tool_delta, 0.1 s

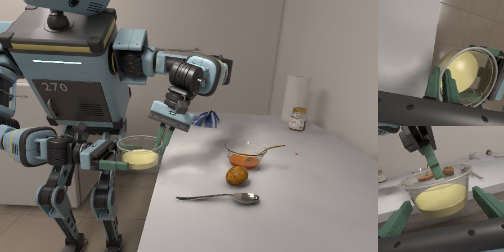R -147 290 652, 99 -1 -11, -11 0 -99, 110. L -68 260 644, -31 94 -15, -95 -30 7, 7. Camera 1074, 1 28 96, 100 -5 0

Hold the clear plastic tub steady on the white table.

R504500521500500500500 L500500499500500500493
